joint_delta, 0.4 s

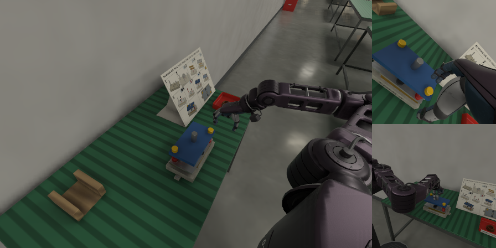R joints 92 123 -98 132 75 -50 17, 285 -420 1018, 0 -1 -100, 100 -6 0, 59, tips 12 3 104, 20 75 105, 6 75 106, -8 34 55, -18 33 50. Torso joints 715. Base. Camera 226 103 1493, 28 -67 -69, -90 -43 5

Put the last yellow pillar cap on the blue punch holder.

R495520521523516485498500t500500500i500500500m500500500r500500500l500500500 B500500500
